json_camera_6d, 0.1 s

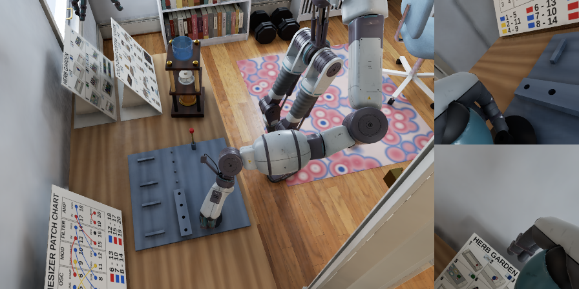R -437 -501 1250, 0 60 80, -91 33 -24, 119, tips 21 -14 152, 30 130 154, 6 130 155. L -20 271 1217, -1 63 78, 38 -72 58, 7, tips 24 -36 132, 27 -72 134, 9 -55 90. Base. Camera 1162, -1 -60 -80
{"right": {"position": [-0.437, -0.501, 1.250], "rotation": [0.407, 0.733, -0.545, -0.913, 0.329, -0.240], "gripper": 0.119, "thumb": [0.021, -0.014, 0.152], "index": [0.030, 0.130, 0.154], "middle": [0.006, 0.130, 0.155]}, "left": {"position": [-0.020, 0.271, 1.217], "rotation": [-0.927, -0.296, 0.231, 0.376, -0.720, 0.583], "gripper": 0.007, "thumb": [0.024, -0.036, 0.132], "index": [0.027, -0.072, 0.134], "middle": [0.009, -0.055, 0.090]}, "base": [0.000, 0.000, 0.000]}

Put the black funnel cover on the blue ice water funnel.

{"right": {"position": [-0.437, -0.501, 1.251], "rotation": [0.407, 0.733, -0.545, -0.913, 0.329, -0.240], "gripper": 0.119, "thumb": [0.021, -0.014, 0.152], "index": [0.030, 0.130, 0.154], "middle": [0.006, 0.130, 0.155]}, "left": {"position": [-0.020, 0.258, 1.199], "rotation": [-0.927, -0.296, 0.231, 0.375, -0.721, 0.583], "gripper": 0.000, "thumb": [0.025, -0.046, 0.129], "index": [0.029, -0.062, 0.130], "middle": [0.009, -0.055, 0.086]}, "base": [0.000, 0.000, 0.000]}
